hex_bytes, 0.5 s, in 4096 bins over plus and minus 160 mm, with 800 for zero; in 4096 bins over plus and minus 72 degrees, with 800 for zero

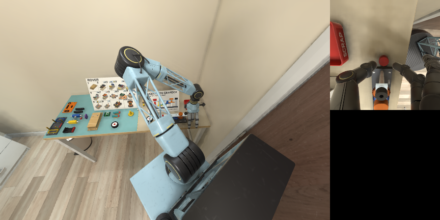R 218 779 576, 1 100 -4, 8 -4 -100, 42, tips 0 -35 176, 30 105 171, 0 31 178, -30 105 171. Base. Camera 1627, 0 77 64, 100 0 0

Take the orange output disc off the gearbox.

5FF802407800800800AF58008168008008747A68007F28028008747A6800800800
